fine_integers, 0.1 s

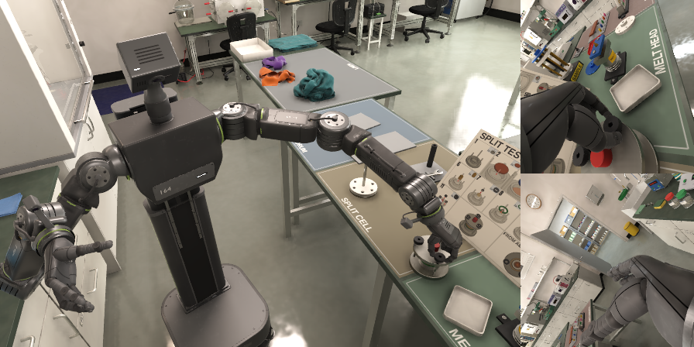R 476 -271 409, 69 73 5, 71 -65 -27, 81, tips 13 -10 103, 18 89 104, 3 90 105, -11 90 102, -24 88 86. L 673 470 96, 0 0 -100, -95 -33 0, 12, tips 13 -22 105, 13 -56 105, 5 -37 56, -8 -35 49, -18 -34 45. Base. Camera 936 -199 852, -70 39 -60, 54 84 -8
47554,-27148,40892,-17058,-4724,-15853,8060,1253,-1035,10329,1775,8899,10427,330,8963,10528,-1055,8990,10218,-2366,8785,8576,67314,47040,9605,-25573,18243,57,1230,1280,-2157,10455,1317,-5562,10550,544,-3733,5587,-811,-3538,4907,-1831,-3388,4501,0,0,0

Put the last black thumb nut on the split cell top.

47555,-27153,40890,-17049,-4726,-15861,8060,1252,-1034,10329,1776,8898,10428,330,8961,10529,-1056,8989,10218,-2366,8784,8577,67274,47036,9261,-25575,18243,61,0,1305,-2696,10345,1382,-5000,10417,543,-3739,5606,-817,-3539,4903,-1811,-3386,4516,26,11,0
